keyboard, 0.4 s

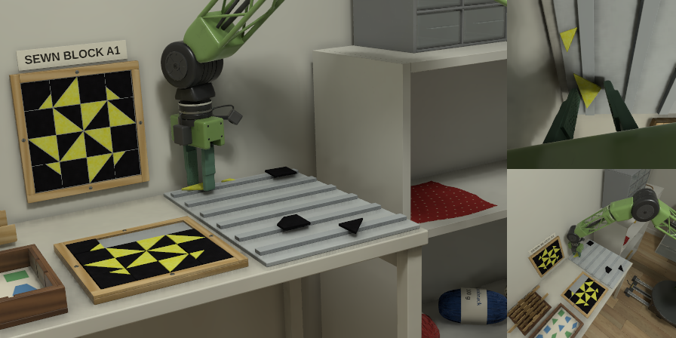R -125 423 1421, -1 100 0, 65 1 -76, 42. Base. Camera 442, -1 27 96, 100 5 0

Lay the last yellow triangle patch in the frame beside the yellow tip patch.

> x13
